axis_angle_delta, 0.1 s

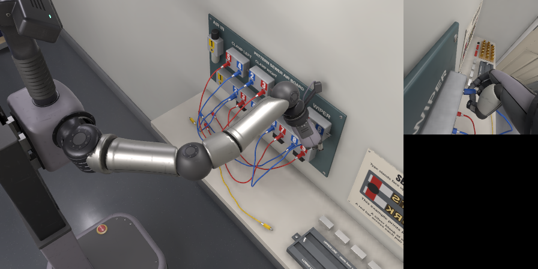R 600 -452 261, 48 14 -86, -25 -92 -29, 0, tips 6 35 87, 16 47 91, 5 38 53, -9 36 47. Base. Camera -102 -914 1269, 36 52 -77, 80 -60 -4

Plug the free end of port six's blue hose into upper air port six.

position: 0.7 0.6 0.1; rotation: 0.96 -0.13 0.25 2.2; thumb: 1.3 2.3 -1.8; index: 0.7 -2.6 -2.4; middle: 0.0 0.0 0.0; ring: 0.0 0.0 0.0
base: 0.0 0.0 0.0
